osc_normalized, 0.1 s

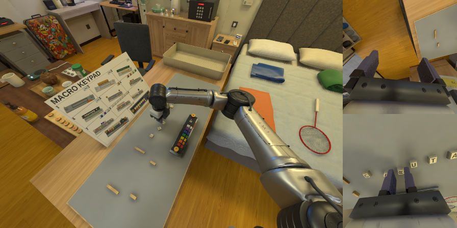R 548 -158 56, 0 0 -100, 46 -89 0, 22. L 351 407 337, 0 0 -100, 0 -100 0, 94. Base. Head -30 54. Camera 223 -36 571, 51 -29 -81, -50 -87 0

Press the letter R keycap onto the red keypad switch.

[0.000, 0.000, 0.000, 0.000, 0.000, 0.000, 0.53, 0.000, 0.000, 0.000, 0.000, 0.000, 0.000, -1.00, 0.000, 0.000, 0.000, 0.000, 0.000]
